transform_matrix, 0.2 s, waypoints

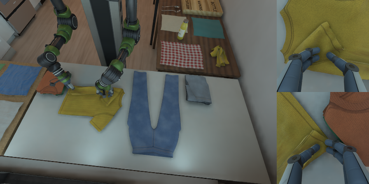R 397 -155 25, 0 1 -100, -57 -82 0, 13, tips 0 -16 145, 12 14 146, -12 15 146. L 424 96 25, -1 0 -100, 23 -97 0, 16, tips 0 18 145, 12 -16 147, -12 -16 147. Base. Camera 826 329 838, -48 -2 -88, -11 99 3
right matrix: 0.822 -0.569 -0.004 0.397 -0.569 -0.822 0.005 -0.155 -0.007 -0.002 -1.000 0.025; gripper: 0.013; thumb: 0.000 -0.016 0.145; index: 0.012 0.014 0.146; middle: -0.012 0.015 0.146
left matrix: 0.972 0.234 -0.006 0.424 0.234 -0.972 -0.002 0.096 -0.006 0.000 -1.000 0.025; gripper: 0.016; thumb: 0.000 0.018 0.145; index: 0.012 -0.016 0.147; middle: -0.012 -0.016 0.147
base: 0.000 0.000 0.000

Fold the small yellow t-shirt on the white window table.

right matrix: 0.823 -0.569 -0.005 0.398 -0.569 -0.823 0.005 -0.153 -0.007 -0.002 -1.000 0.042; gripper: 0.031; thumb: 0.000 -0.028 0.145; index: 0.012 0.027 0.147; middle: -0.012 0.027 0.147
left matrix: 0.975 0.223 -0.006 0.426 0.223 -0.975 -0.002 0.096 -0.006 0.000 -1.000 0.042; gripper: 0.031; thumb: 0.000 0.028 0.146; index: 0.012 -0.026 0.147; middle: -0.012 -0.026 0.147
